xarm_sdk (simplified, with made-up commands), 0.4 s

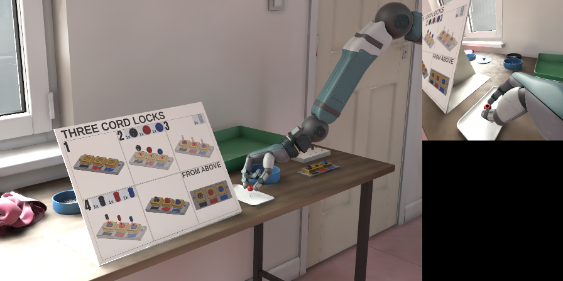R 714 299 37, 25 65 -72, 93 -36 0, 6, tips 15 31 124, 16 60 125, 6 43 72. Base. Camera 551 1752 563, 18 -95 -27, -98 -18 0
arm.set_servo_cartesian([714.4, 298.8, 36.9, 179.8, -44.2, 69.0])
arm.set_gripper_position(51)
arm.move_thumb(15.3, 30.8, 124.5)
arm.move_index(15.6, 59.9, 125.4)
arm.move_middle(6.2, 43.3, 71.7)
base.move(0.0, 0.0, 0.0)

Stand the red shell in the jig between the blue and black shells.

arm.set_servo_cartesian([693.4, 268.8, 81.3, 170.2, -33.7, 82.3])
arm.set_gripper_position(31)
arm.move_thumb(15.4, 32.4, 123.5)
arm.move_index(15.5, 58.4, 125.0)
arm.move_middle(6.1, 43.3, 71.4)
